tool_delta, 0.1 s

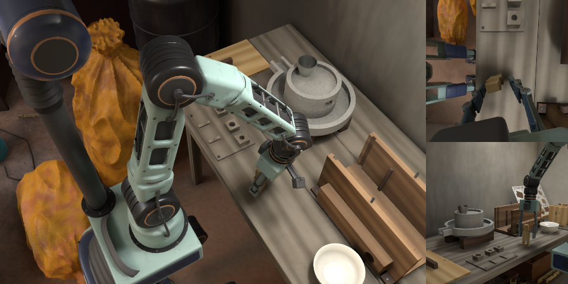R 121 1007 593, -15 98 13, 71 1 71, 64. Base. Camera 1070, -2 81 59, 100 2 0

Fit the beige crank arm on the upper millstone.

R497500504500518499500
